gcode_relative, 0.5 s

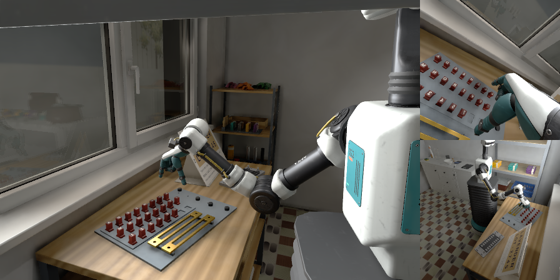R 582 -374 155, 0 0 -100, 91 -41 0, 72, tips 15 -12 123, 16 105 124, 6 43 75, -10 40 67, -21 39 60. Base. Camera 280 516 544, 17 -95 -25, -98 -18 2

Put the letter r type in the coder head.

G91 G1 X18.6 Y18.8 Z-15.7 A0.0 B0.0 C0.0 S49.7
M100 (thumb) 0.3 16.4 1.0
M100 (index) -0.4 -18.3 0.8
